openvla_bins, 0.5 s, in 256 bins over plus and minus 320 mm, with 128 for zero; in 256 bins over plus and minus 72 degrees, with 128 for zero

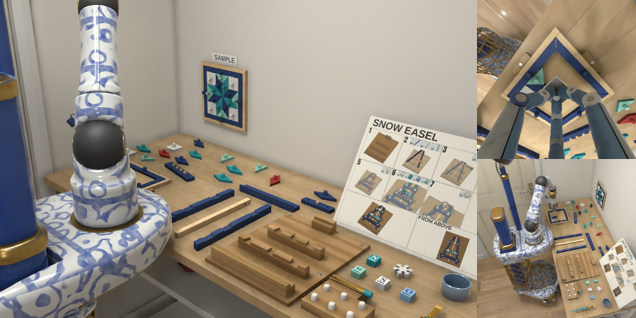R -402 -3 1641, 1 93 37, 51 -32 80, 8, tips 0 -11 146, 10 6 146, -12 7 146. Base. Camera 696, 0 -93 -37

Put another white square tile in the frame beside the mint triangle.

117 142 134 128 128 128 0 128 128 128 128 128 128 128 128 128 128 128 128
